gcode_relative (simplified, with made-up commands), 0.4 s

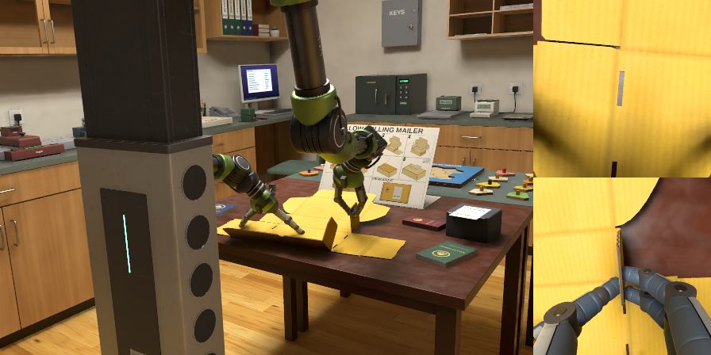R 571 -117 71, 27 2 -96, 9 -100 0, 0, tips 0 -7 145, 12 7 146, -12 7 146. L 486 115 0, 41 5 -91, 7 -100 -3, 126, tips 0 103 126, 12 -103 128, -12 -103 128. Base. Camera -773 -715 501, 81 54 -21, 55 -84 -4

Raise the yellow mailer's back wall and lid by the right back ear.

T1 G91 G1 X-26.7 Y5.6 Z-7.5 A-2.9 B-4.6 C-3.0 S0.0
T2 M100 (middle) 0.0 1.0 0.0
